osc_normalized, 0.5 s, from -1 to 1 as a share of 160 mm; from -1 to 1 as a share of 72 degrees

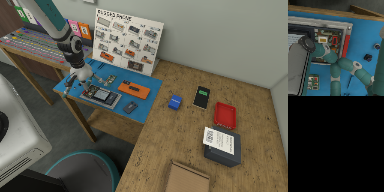R 402 186 39, 0 0 -100, 43 90 0, 6, tips 0 -10 130, 110 -36 132, 7 9 131, -7 8 131, -108 -35 134. Base. Camera 235 -355 604, 47 40 -79, 69 -72 4

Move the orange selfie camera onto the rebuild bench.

[0.003, -0.028, -0.009, 0.004, 0.001, -0.027, 0.87, 0.000, 0.000, 0.000, 0.000, 0.000, 0.000, 0.000, 0.000, 0.000, 0.000, 0.000, 0.000, 0.007, 0.002, 0.005, 0.000, 0.000, 0.000]
